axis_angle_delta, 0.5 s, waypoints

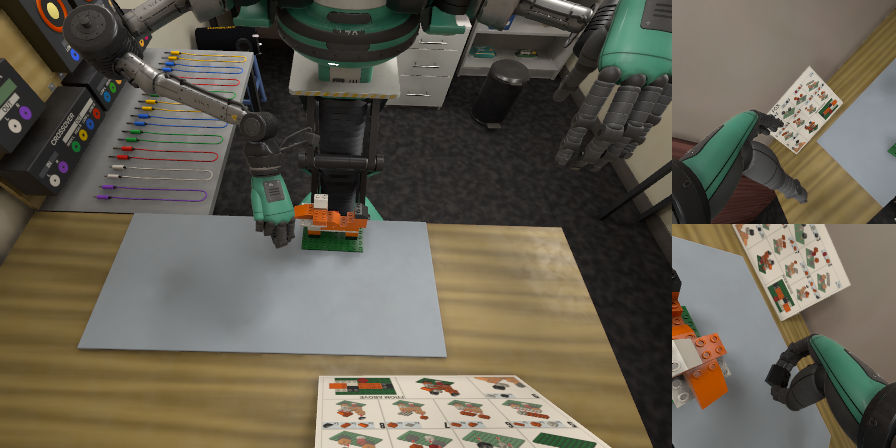R 434 -136 150, 11 -20 -97, 90 44 1, 26, tips 15 25 124, 24 66 125, 7 66 125, -10 42 56, -22 42 51. L 458 261 486, 0 0 -100, -97 25 0, 96, tips 15 12 123, 21 -106 124, 4 -106 125, -13 -107 122, -28 -104 102. Base. Camera 773 -18 739, -53 1 -85, -3 100 3

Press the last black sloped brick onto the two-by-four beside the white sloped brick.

right position: -2.2 3.7 1.5; rotation: -0.02 0.01 1.00 22.5; gripper: 1.1; thumb: 0.2 2.2 -0.7; index: -0.1 -1.1 -0.3; middle: -0.1 -1.2 -0.4; ring: 0.0 0.1 0.0; little: 0.0 0.0 0.0
base: 0.0 0.0 0.0
